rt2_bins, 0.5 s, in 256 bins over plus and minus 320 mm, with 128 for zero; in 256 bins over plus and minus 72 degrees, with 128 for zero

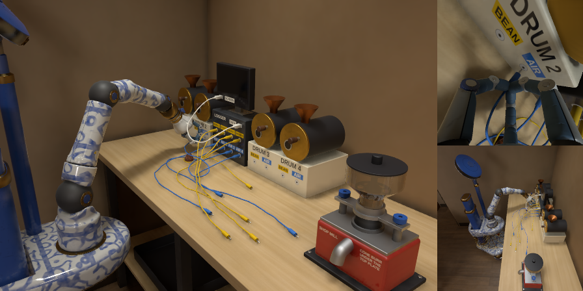R 651 226 42, 64 -1 -77, 30 -92 25, 1, tips 0 -10 133, 4 3 131, -9 6 134. Base. Camera -170 -1165 599, 52 78 -34, 83 -56 -1

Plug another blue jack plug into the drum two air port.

0 131 128 128 128 128 128 255 128 128 128 128 128 128 128 128 128 128 128 128
